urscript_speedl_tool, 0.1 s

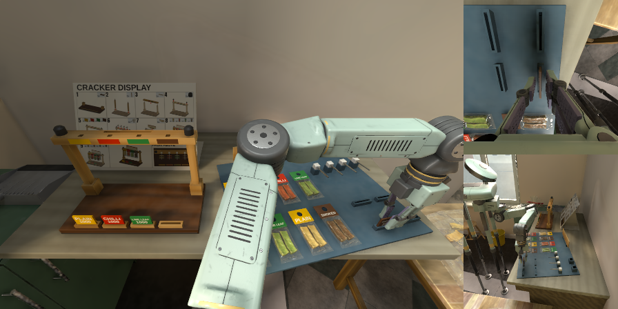R 421 443 326, 1 100 0, 22 0 -98, 19. Base. Head -20 36. Camera 494, 0 59 81, 100 0 0

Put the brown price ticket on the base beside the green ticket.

speedl(in_tool([-0.006, 0.001, 0.008, 0.00, 0.00, 0.00]), a=5)
rq_move(215)
set_base([0.000, 0.000, 0.00])
set_head([0.00, 0.00])
